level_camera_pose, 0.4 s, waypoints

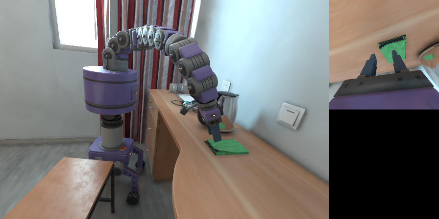R 226 272 511, 42 91 3, -6 0 100, 45. Base. Camera 1118, 4 35 94, 99 -11 0
R557568378542591503494500600045 B500500500

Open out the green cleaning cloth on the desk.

R566577377542591504492500600045
